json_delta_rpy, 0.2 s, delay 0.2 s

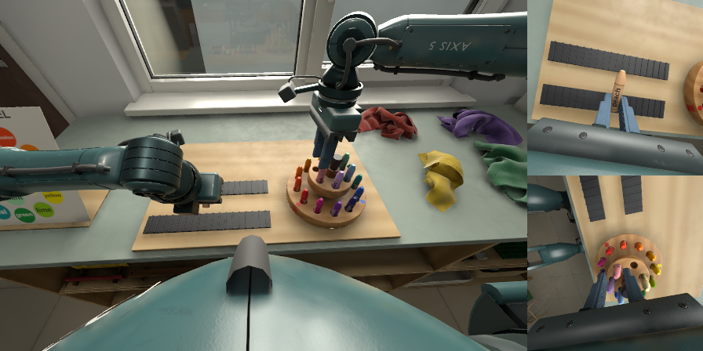R 408 -142 176, -11 2 -99, 99 7 -10, 29. L 366 113 100, 40 -5 -91, -6 -100 2, 14. Base. Head -3 49. Camera 107 -4 467, 66 -3 -75, -5 -100 0

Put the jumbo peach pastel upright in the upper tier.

{"right": {"position": {"x": 5.7, "y": 15.9, "z": 4.0}, "rotation": {"roll": 0.2, "pitch": 6.1, "yaw": -3.0}}, "left": {"position": {"x": 10.3, "y": -33.4, "z": 16.0}, "rotation": {"roll": -0.4, "pitch": -8.2, "yaw": -1.0}, "grip": 0.08}}
